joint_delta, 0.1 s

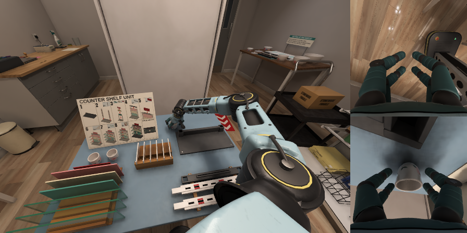R joints 85 62 -110 78 -103 44 125, 583 -434 778, 40 -7 -91, 18 98 0, 65, tips 19 -41 131, 19 40 131, -19 40 131, -19 -40 131. L joints 95 133 -84 130 -86 100 -93, 204 500 949, 0 0 -100, 0 -100 0, 12, tips 19 15 131, 19 -14 131, -19 -14 131, -19 14 131. Torso joints 640. Base. Head -40 40. Camera 117 -54 1350, 59 -49 -64, -64 -77 0

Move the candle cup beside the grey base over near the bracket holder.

R500500500500500500500492t500505500i500495500m500495500r500505500 L500500500500500500500501t500500500i500500500m500500500r500500500 B500500500
